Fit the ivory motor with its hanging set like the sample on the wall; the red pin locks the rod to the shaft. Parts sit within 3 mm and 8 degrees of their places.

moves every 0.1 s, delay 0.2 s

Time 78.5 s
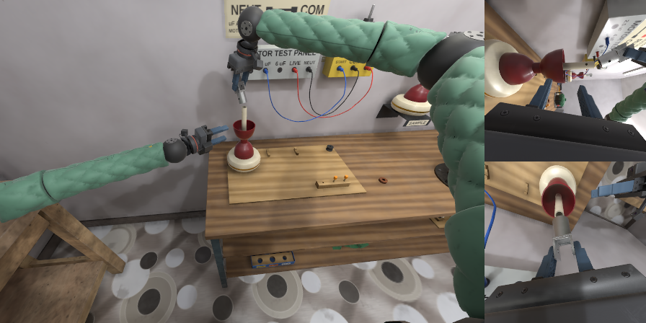C542 R494571433479595523425500433033e615528355 L483606410578506562526407476050e336593303 E494541

L508496503511494514500
L508496504510494515500
R501498499 L509496505510494515500
L509497505510494515500
L510496505510494515500e515479521
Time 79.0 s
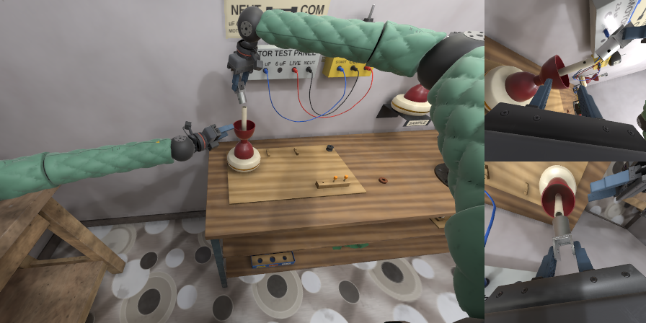C542 R494571433479595523425500433033e615528355 L486605412570511571549421463050e338582310 E494541

L509496505510493515500
L509497505510493516500
L508496505510494515500
L509495505510494515500
L508496505509493515500
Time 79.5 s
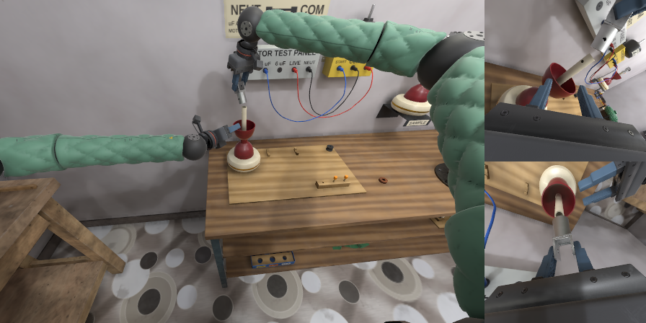C542 R494571433479595523425500433033e614528355 L491604415556514582575449458050e347567322 E494541

L509496505510493515500
L509496505510493515500
L508495505509493515500
L508495506509494515500
L508496507508495512500
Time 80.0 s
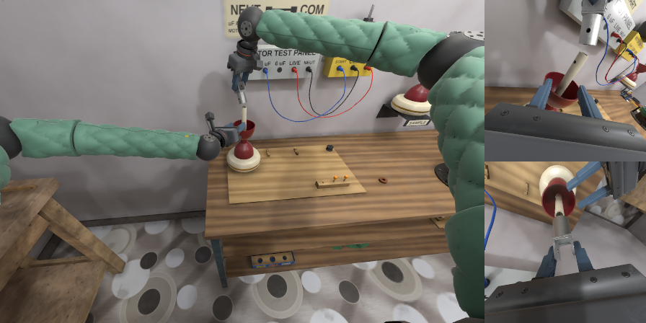C542 R494571433479595523425500433033e614528355 L495602419541513590590480462050e358558332 E494541

L507497509507495509500e522495515
L507497511505497507500
L506498513503498505500
L505500513
L505500513
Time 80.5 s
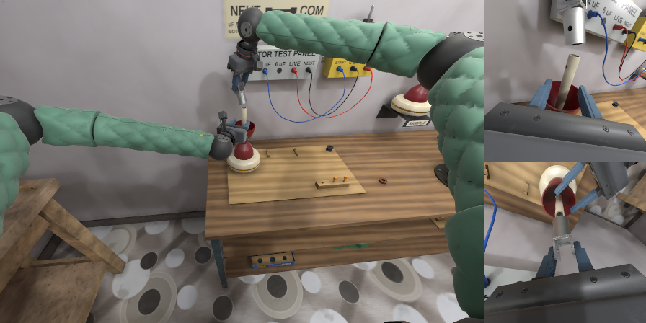C542 R494572433479595523425500433033e614528355 L499602424533509594594499467050e366554337 E494541

L504499511
L503499507
L501499504
hold
hold
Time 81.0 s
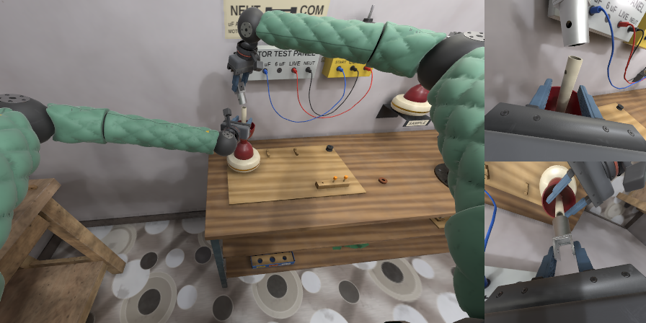C542 R494572433479595523425500433033e614528355 L501603430533509594594500467050e370555340 E494541

hold
R499499498
R499500498
R499502499500499500500
R499504499
R499506499500499499500
R499506498500499499500
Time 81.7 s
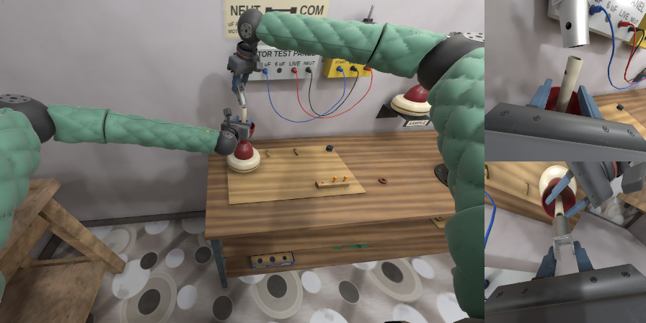C542 R494573433479595523426500433033e614529355 L501603430533509594594500467050e371555340 E494541

R501503495
R504500493500500501500
R505497493505500505500
R505497493509500509500 L500498499
R506497493512500511500
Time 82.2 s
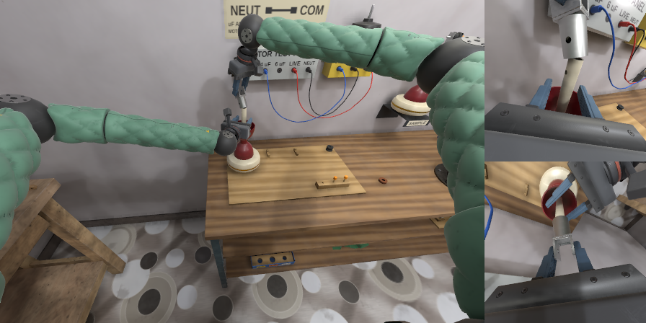C542 R495576432478595523427500432033e618531354 L501603430533509594594500467050e371555340 E494541

R506497493512500511500e525514488
R505498492512499511500
R504498493511500510500
R502500495507506506500
R500502498503511502500
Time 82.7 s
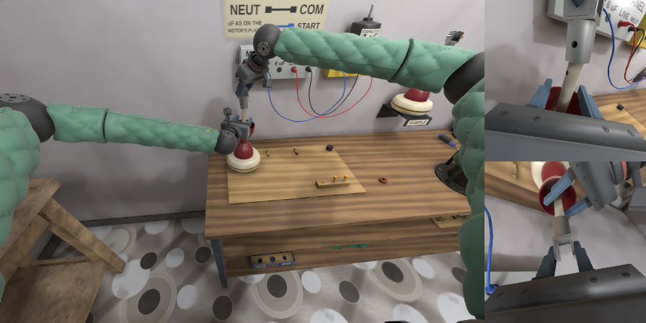C542 R498575429460581542427500432033e633537346 L501602431533509594594500467050e370554340 E494542

R498503499501513501500
R499503499501514500500
R501503499501514500500
R501502499501514500500e489498507
R501503499501514500500
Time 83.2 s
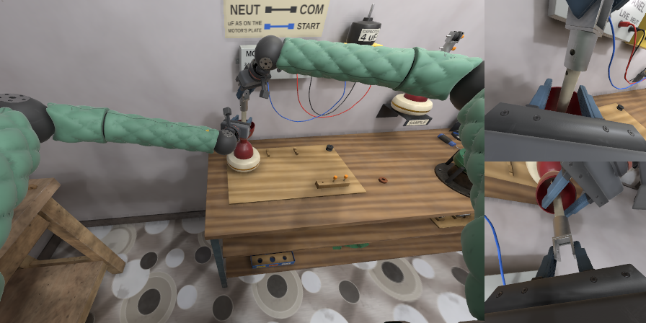C542 R499577429466578553416500446033e633537347 L501602431533509594594500467050e370554340 E494541

R500503498501514500500
R499503498501512500500
R499502499501511501500
R499501499500508501500
R500500498500505500500
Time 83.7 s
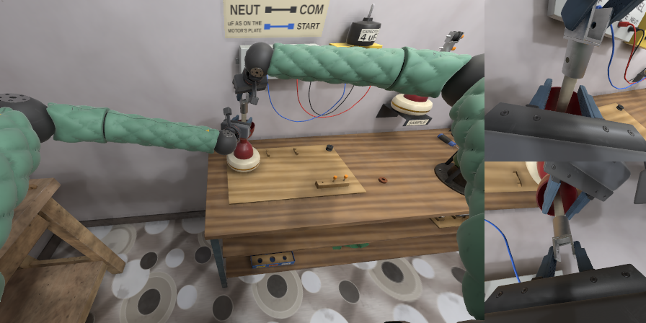C542 R499579429481576562404500471033e627536350 L501602431533509594594500467050e370554340 E494541

hold
hold
hold
hold
R499500499501501500500
R499501499501502500500
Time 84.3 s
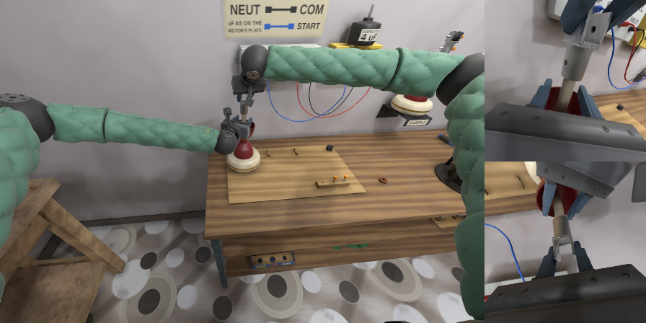C542 R500580429485576563403500477033e627536350 L501602431533509594594500467050e370554340 E494541

R499503498501503500500
R499503498501504500500
R499505499501504500500
R499504499501504500500
R499503499501504500500
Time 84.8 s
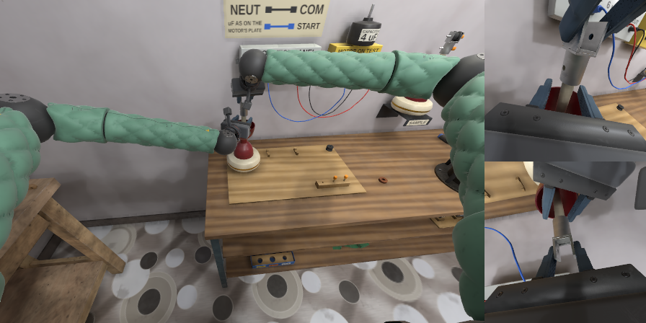C542 R500583429488575565402500483033e625537351 L501602431533509594594500467050e370554340 E494541

Re493500504
R500499499500500500523
hold
hold
hold
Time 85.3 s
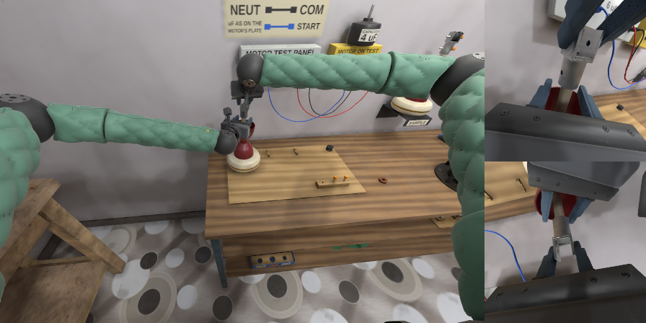C542 R500584429490575566401500486038e625537352 L501602431533509594594500467050e370555340 E494541

hold
R499498498
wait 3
R499497498
R499495497
R500492494
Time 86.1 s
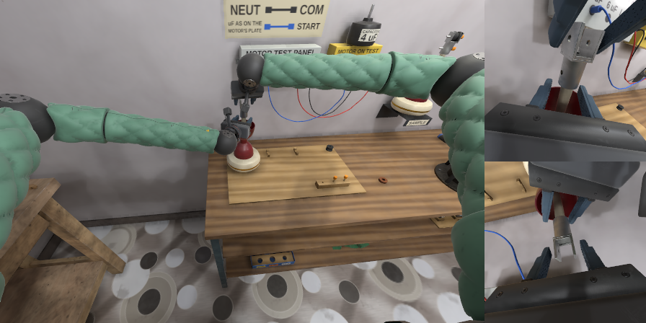C542 R500584429490575566401500486056e625537352 L501602431533509594594500467050e370555340 E494541

R500488491
R501483488
R502480485
R505482483500501500500
R510487483499503500480
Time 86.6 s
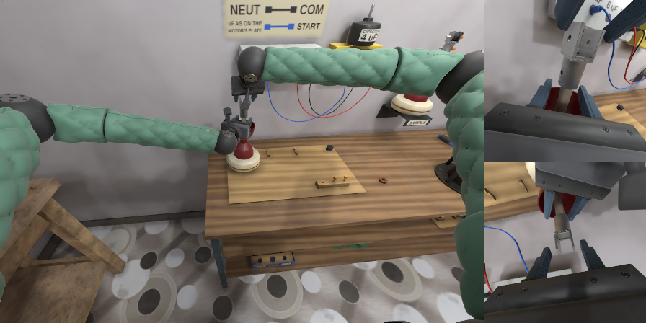C542 R501577424490575566401500486056e627534350 L501602431533509594594500467050e370554340 E494541

R518497484498504500500e511499493
R526506484498505500500 L500498499
R535516484497507500500
R541523484497509501500 L501498499
R543528485496510501500e526518484
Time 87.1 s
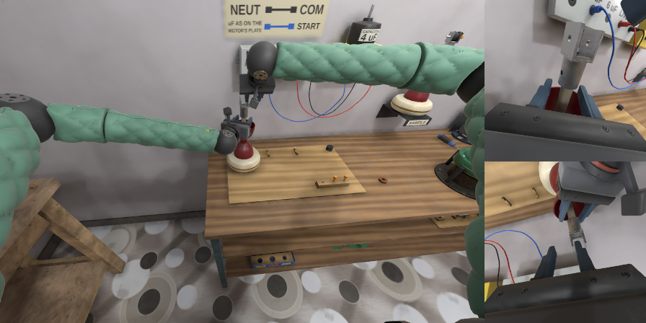C542 R512578416495577564400499494036e636534344 L501602431533509594594500467050e371554340 E494541

R544529484496510501500e526516482 L500499498500500500480
R543528484496510500500e526515481
R543529483496510500500e525516480 Le503501503
R543529484497510500500
R544530483497510501500 L499497499500500500497
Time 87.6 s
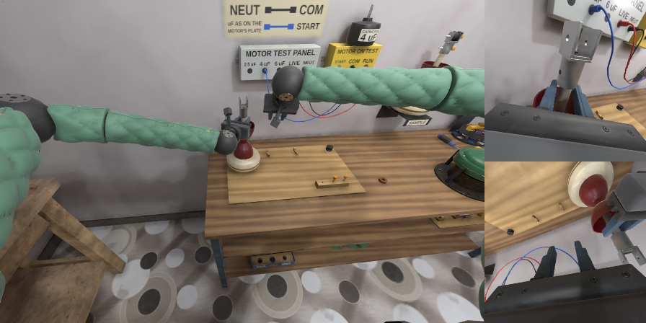C542 R536594409505581559401497512036e651542333 L501602431533509594594500467030e370554340 E494542

R544531483496509501500
R542530484496509500500e522514477 L499498499500500500496
R542531484496510500500e519513478
R541531484497510500500e519513477 L499499499500500500497
R541532483497509501500 L499499499
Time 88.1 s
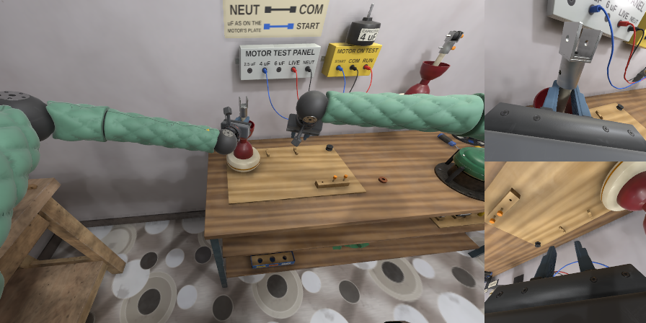C542 R559611400514585552405497530036e665550318 L501602431533509594594500467023e370553341 E494542

R541532483497509501500 L499499499501500500490
R542533483496509500500 L499499499500500500490
R542533483496509500500 L499499499500500500490
R539532484497509501500
R538530484497509501500e511507479
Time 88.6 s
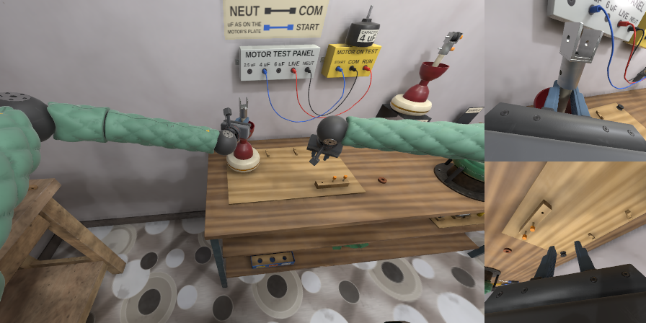C542 R580628393520587544410499544036e674557305 L501603431533509594594500467020e370554341 E494541

R532525486497507500500e508505484
R524519489498505500500e505505489
R515512493499504500500e502502496
R509506495e500502499
hold
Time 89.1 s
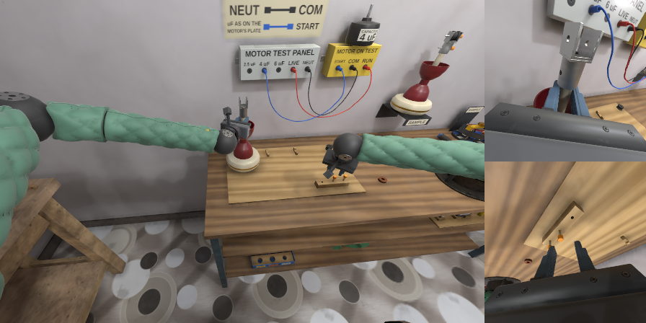C542 R597642386525590537417500556036e681560292 L501602431533509594594500467020e370554341 E494541

hold
R499498500500500500500
hold
hold
R500500500
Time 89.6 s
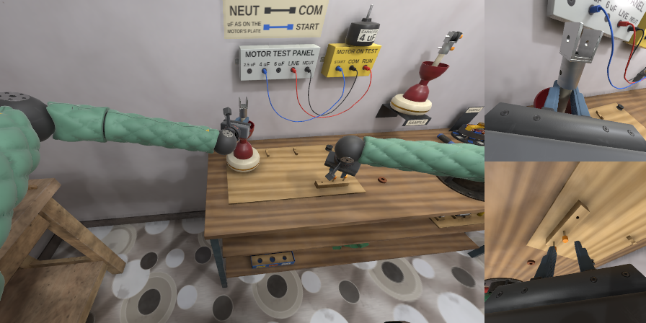C542 R599644386525590536417500556036e681560291 L501602431533509594594500467020e370554341 E494541

R501503501
R502508503
R503512505
R504515506499500500500
R504514505
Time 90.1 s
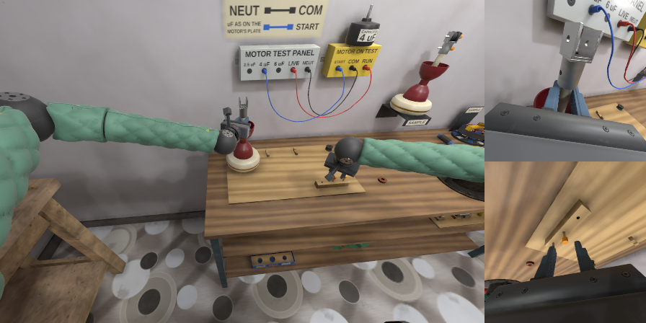C542 R599646387525590537417500556036e681561292 L501602431533509594594500467020e370554341 E494541

R503511504
R502508503
R502505502
R501503501
hold
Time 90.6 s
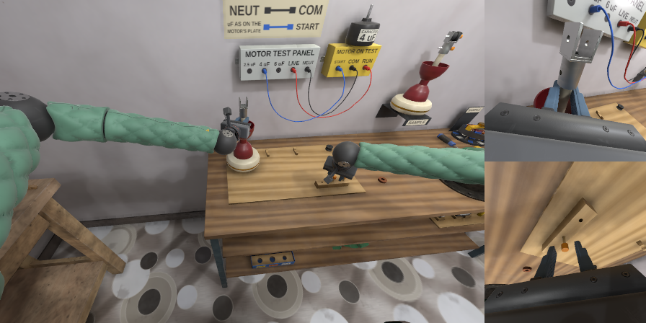C542 R602653390525590536417500556036e680563294 L501602431533509594594500467020e370554341 E494541

hold
R499498499500500500464
hold
hold
hold
hold
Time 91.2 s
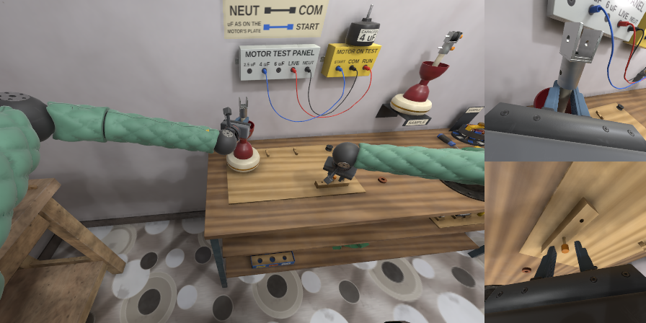C542 R602654391525590535417500556035e680563294 L501602431533509594594500467020e370554341 E494541

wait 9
R499497499
R499493499
R499489499
R499484498
R499479498e499495502
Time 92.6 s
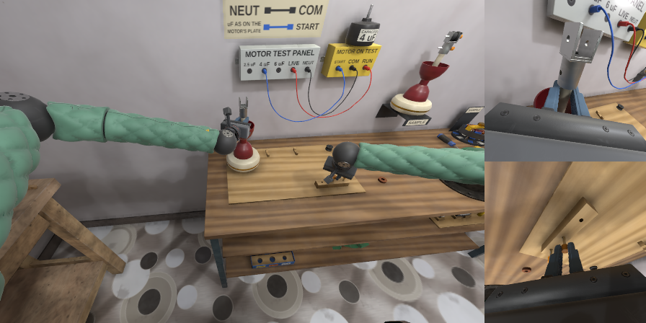C542 R602653391525590535417500556013e680563294 L501602431533509594594500467020e370554341 E494541

R498475499500501501500e500491502
R495472500500501502500
R488473501500500505500
R479476502499499509500
R470479502498500514500
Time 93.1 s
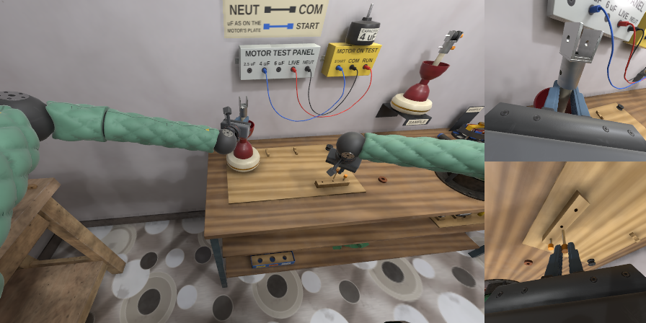C542 R600641391523591535418498557013e681558292 L501601431533509594594500467020e370553341 E494542

R462480503498500517500
R460481504498500519500
R458481504498499520500
R458480505498499520500e494497513
R459480506498500519500
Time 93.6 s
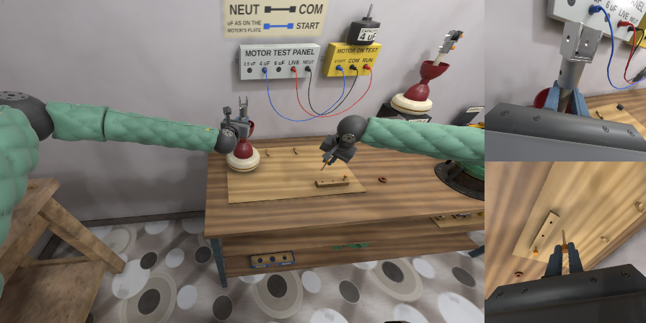C542 R583631393496595532421477557013e680557294 L501601431533509594594500467020e370553341 E494541

R460480508498500520500
R463480509498500520500
R465479512499499519500
R466479514499499519500
R467479517498500519500
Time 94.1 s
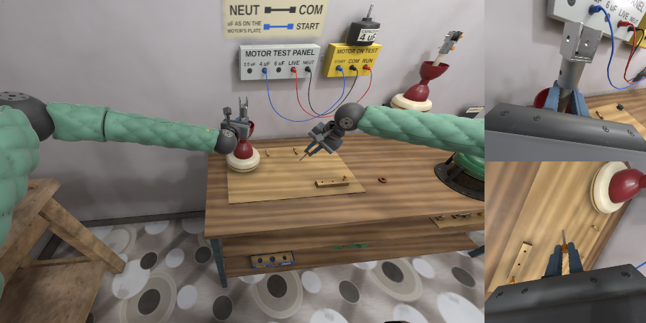C542 R564622397466590529432455558013e678557298 L501602431533509594594500467020e370554341 E494541

R469478519498500519500e489505519
R470478521498500520500e488505520
R473478523498500520500e487511520
R474478525498500519500e485517522
R475477527499500519500e484517523
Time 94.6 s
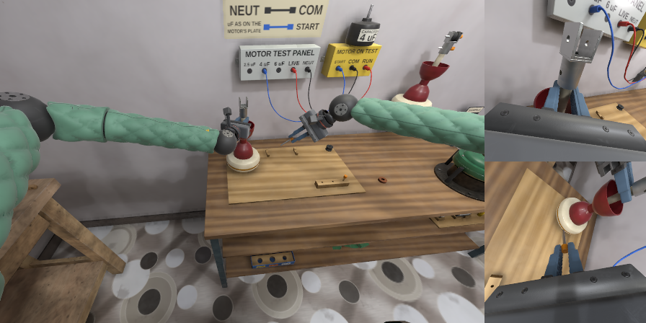C542 R546610408434571525453435560013e672561307 L501602431533509594594500467020e370554341 E494541

R476477528499500519500
R477476529498500520500
R477477528498500519500
R477478526499500518500
R478482519499500514500
